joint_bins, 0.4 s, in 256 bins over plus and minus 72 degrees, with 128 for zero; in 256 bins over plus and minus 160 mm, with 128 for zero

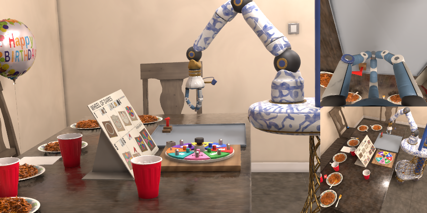R joints 29 32 9 109 -8 40 -80, 472 -161 888, 0 0 -100, 43 90 0, 10, tips 0 -14 146, 11 6 146, -11 6 146. Torso joints 537. Base. Camera 257 2269 1292, 16 -97 -16, -99 -15 -5

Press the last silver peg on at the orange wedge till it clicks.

103 125 129 133 127 126 157 0 128 128 128 128 128 128 129 128 128 128 128 128 128
